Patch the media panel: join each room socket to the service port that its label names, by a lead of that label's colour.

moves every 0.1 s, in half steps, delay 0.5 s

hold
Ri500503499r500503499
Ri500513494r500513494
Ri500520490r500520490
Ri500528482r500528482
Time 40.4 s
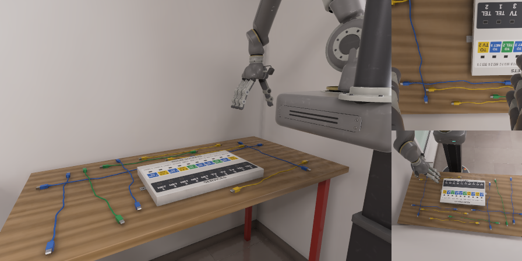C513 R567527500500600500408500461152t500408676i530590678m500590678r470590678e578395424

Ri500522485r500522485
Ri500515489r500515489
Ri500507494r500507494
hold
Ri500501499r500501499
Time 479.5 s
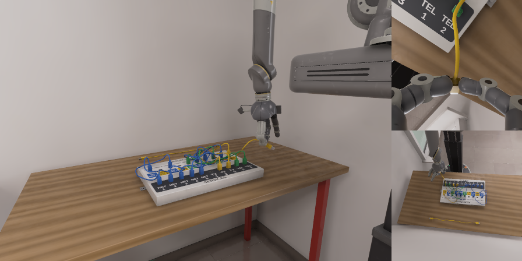C513 R562559464501599510550491586007t500482659i530609669m500513661r470610668e565394436

R372502502532512526500t500512493i500498501m500482489r500498502
R372508505532514526500t500512492i500498501m500481488r500497502
R373516510535516527500
R374524511536518525500t500513492i500497501m500480487e387590472
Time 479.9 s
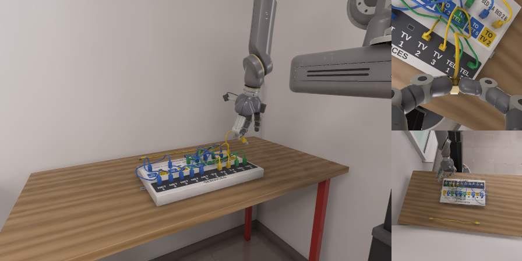C513 R539555463483594530557485581007t500482659i530609669m500513661r470609668e563393433

R376536514538522524500t500514491i500497501m500479486r500498501
R382548515541522525500
R408562513537520523500t500515491i500498501m500478486r500497501
R438572511531518519500m500477485r500497501
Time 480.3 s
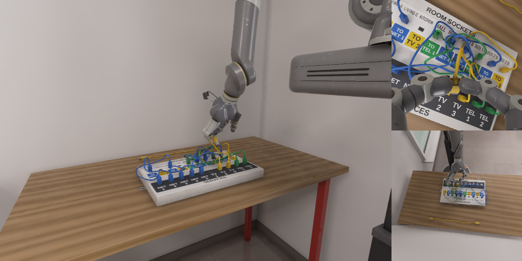C513 R511555465471580552568479570007t500482659i530606670m500513661r470606671e545404431

R468564507522512513500t500515490i500498502m500476484r500497501
R488546501510506507500
R499524498505502504500t500517489i500497502m500474483r500498501
hold
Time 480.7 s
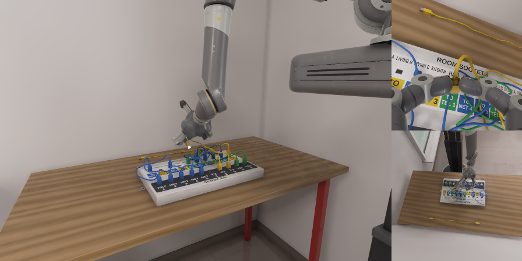C513 R485563469468556576581475552007t500482659i530603672m500513661r470604672e522430422

R500502500500500500500t500518489i500497501m500473482r500497502
Rt500519488m500472481
Ri500498501m500471480r500497502
Rt500520487i500498501m500471479r500497501
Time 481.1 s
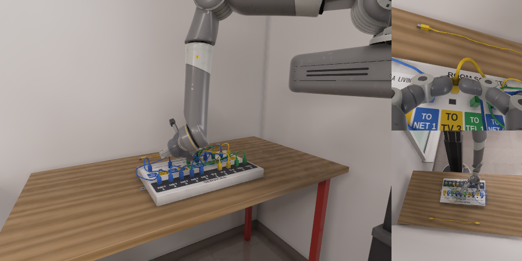C513 R479574471471543585587475542007t500482659i530601673m500513661r470601673e515447418

Ri500507497m500470478r500506497
Ri500516490r500516490
Ri500516490r500516490
Ri500516489r500516489
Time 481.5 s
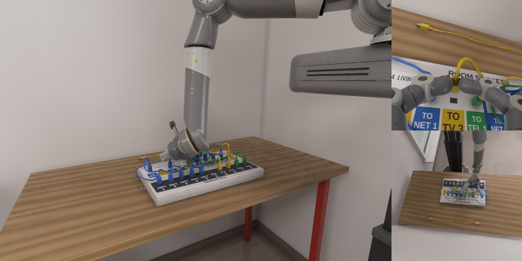C513 R479574471471543586587475542007t500483659i530598675m500512661r470598675e515447418

Ri500513490r500513491
Rt500521486i500510492m500471479r500510493
Ri500508494r500508494
Rr500505496
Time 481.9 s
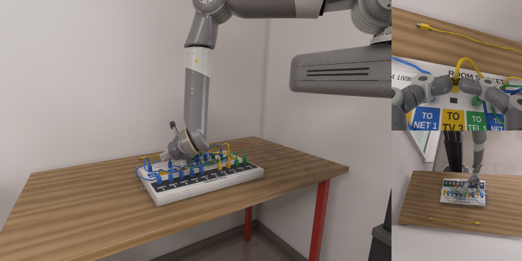C513 R479574471471543586587475542006t500482660i530607670m500512661r470607670e515447418

hold
hold
R506510501487494502500
R511520502474488505500
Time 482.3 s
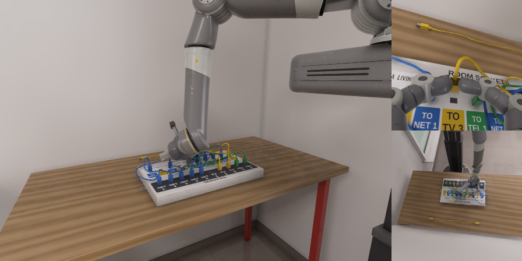C513 R479574471471543586587475542006t500482660i530622659m500512661r470623659e515447418

R511522504481490504500
R507518502
R502514499497498500500
R500510500
hold
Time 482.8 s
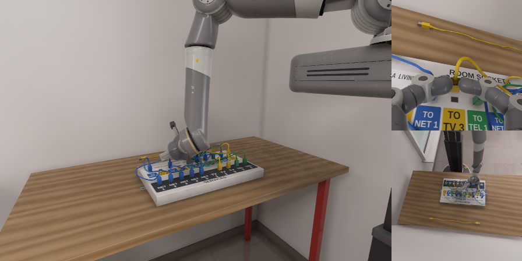C513 R480576470468548582586479546006t500483660i530626656m500512661r470626656e518444422

R501502502
hold
hold
R499502498
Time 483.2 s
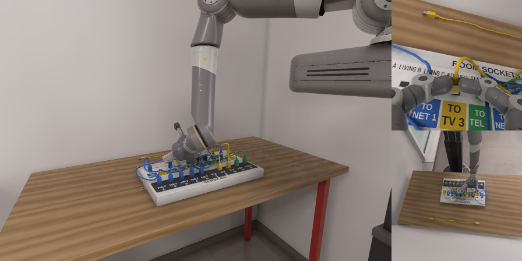C513 R481580471465553577585483550006t500483660i530626656m500512661r470626655e519446424

R498504497
R495504496
R496504498500500503500
R501504502491500512500
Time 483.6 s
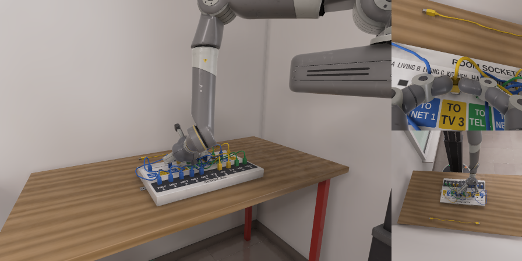C513 R481580471465553577585483550006t500483660i530626656m500512661r470626655e519446424

R508504507480500520500
R511504512477500522500
R513504510480500520500i500500499
R508504507490500513500
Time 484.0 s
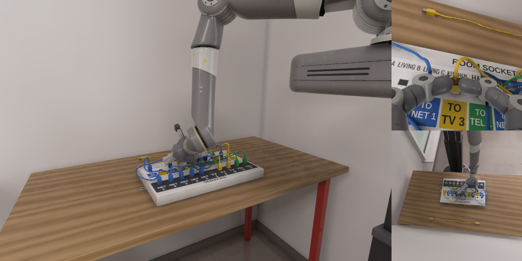C513 R481581471465553577585483550006t500482661i530626656m500512660r470627655e519447424

Ri500501499
hold
hold
R502498499t500515489i500498502m500484490r500498502
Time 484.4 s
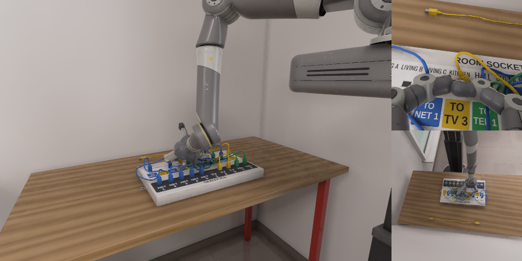C513 R482581472458557570586501551000t500484660i530626656m500503653r470627655e525444433

R500482500t500494499m500516506r500497502
R501464502498498501500t500492498m500519507r500497502
R500446503492498496500
R500438503487498490500r500501500
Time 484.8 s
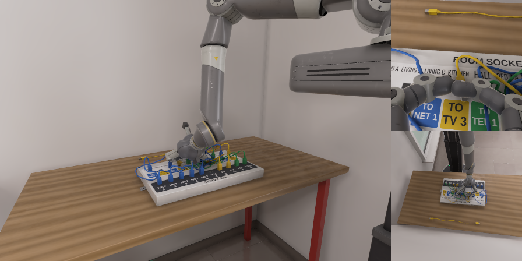C513 R482582472456558569586505551000t500485660i530627655m500503653r470627655e526444434

R498450504481498484500t500497500
R499468506477498482500m500501500
R498482507476496481500
R498490507475496479500
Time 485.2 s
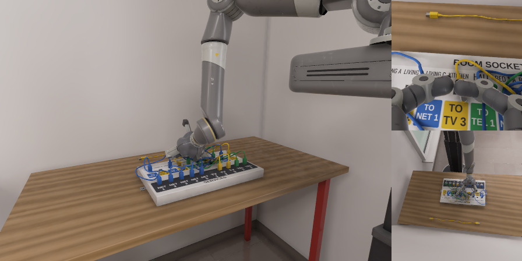C513 R483577472456559568586505551012t500480658i530625656m500515659r470623658e528436434

R498494504476498481500
R498494504477498482500
R498496504478498484500
R498498504478498484500
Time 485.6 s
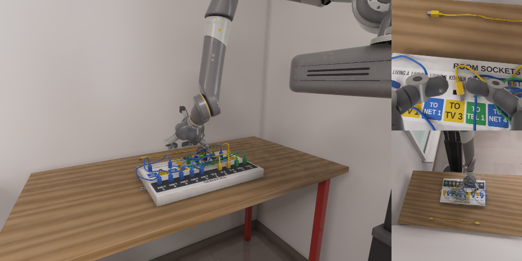C513 R483567473463573558586503552022t500477658i530625656m500521660r470625657e534420432

R497500502482498486500
R496498501483498487500
R498500504483498487500
R498498504484498485500
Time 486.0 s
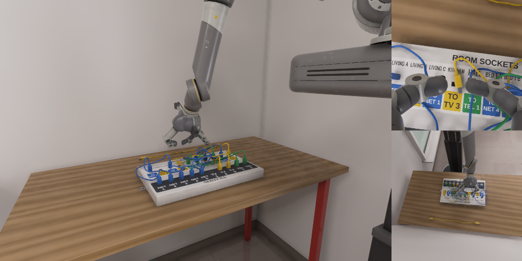C513 R482566474474587541584500554022t500476658i530625656m500521660r470625657e532414425

R498500504481498481500
R498502504479498481500
R499504506477496482500
R500504507476496481500
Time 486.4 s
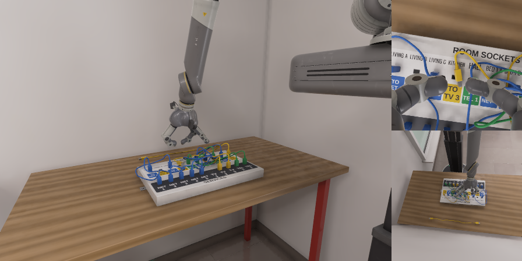C513 R482566474481593530583500555022t500476658i530625657m500521660r470624657e521418409

R499504506475498479500
R498506504472498479500
R498508507473496480500
R499510508473496480500
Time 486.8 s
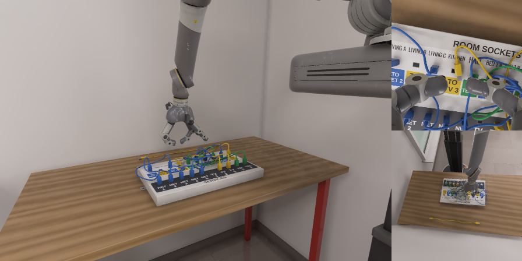C513 R481567475494599513582497558022t500476658i530625657m500521660r470624657e515427403

R498510504474498482500
R497510502477498482500
R498512504479498485500
R498512504483500487500
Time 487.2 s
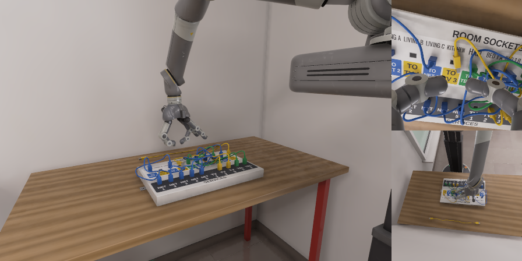C513 R481568476510599494580496560022t500476658i530625657m500521660r470624657e514440412

R500512503490500493500
R500508500493500498500
R500504497
hold
